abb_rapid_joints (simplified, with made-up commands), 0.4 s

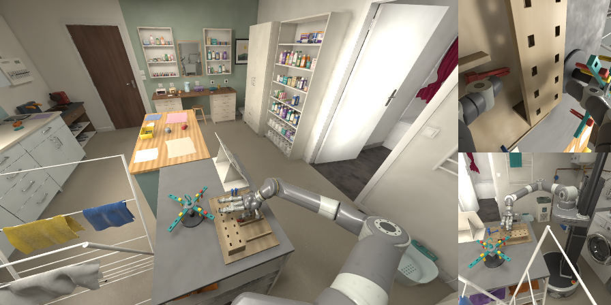R joints 52 90 78 108 -71 63 -82, 524 206 950, -18 66 -73, -19 70 69, 81, tips 0 -53 176, 30 123 159, 0 50 178, -30 123 159. Torso joints 849. Base. Camera 27 169 1734, 80 12 -58, 14 -99 0
MoveAbsJ [51.5,89.6,78.4,108.3,-71.1,63.1,-82.0], v10, fine, tool0;
g_MoveTo 80.7;
Set_thumb [0.0,-53.5,175.7];
Set_index [30.3,122.8,158.7];
Set_middle [0.0,50.5,178.0];
Set_ring [-30.3,123.1,158.5];
Set_torso [848.7];
Set_base [0.0,0.0,0.0];

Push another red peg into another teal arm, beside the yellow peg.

MoveAbsJ [51.2,90.0,77.8,108.0,-71.3,62.7,-82.2], v10, fine, tool0;
Set_index [30.3,125.6,156.0];
Set_middle [0.0,50.8,178.0];
Set_ring [-30.3,125.3,156.4];
Set_base [-0.1,0.0,0.0];
